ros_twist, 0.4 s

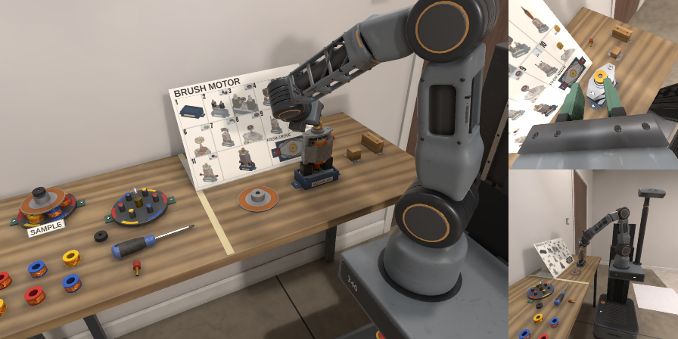R 106 -392 216, -59 -53 -61, -68 73 2, 33. Base. Camera 524 360 634, -27 -79 -56, -93 36 -6

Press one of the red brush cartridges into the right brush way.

twist: {linear: {x: 0.240, y: 0.048, z: -0.073}, angular: {x: 0.41, y: -0.20, z: 0.32}}
gripper: {position: 0.033}
cmd_vel: {linear: {x: 0.000, y: 0.000}, angular: {z: 0.000}}
